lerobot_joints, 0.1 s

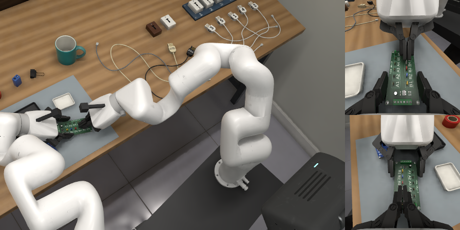R joints -30 36 67 128 49 -6 -91, 556 -18 41, 35 63 -69, 88 -48 0, 2. L joints 22 53 -20 73 67 94 -134, 598 40 24, -41 -75 -52, -87 49 -1, 59. Camera 86 373 1309, 19 -45 -87, -72 -67 19
{"right_j1.pos": -30.0, "right_j2.pos": 36.3, "right_j3.pos": 66.7, "right_j4.pos": 128.4, "right_j5.pos": 48.6, "right_j6.pos": -6.0, "right_j7.pos": -91.2, "right_grip.pos": 2, "left_j1.pos": 22.0, "left_j2.pos": 52.9, "left_j3.pos": -19.9, "left_j4.pos": 73.3, "left_j5.pos": 66.8, "left_j6.pos": 94.0, "left_j7.pos": -133.7, "left_grip.pos": 66}

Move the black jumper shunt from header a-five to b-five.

{"right_j1.pos": -29.4, "right_j2.pos": 37.9, "right_j3.pos": 66.1, "right_j4.pos": 128.4, "right_j5.pos": 48.1, "right_j6.pos": -7.0, "right_j7.pos": -91.6, "right_grip.pos": 0, "left_j1.pos": 22.2, "left_j2.pos": 53.4, "left_j3.pos": -20.0, "left_j4.pos": 74.1, "left_j5.pos": 66.7, "left_j6.pos": 93.2, "left_j7.pos": -134.4, "left_grip.pos": 54}
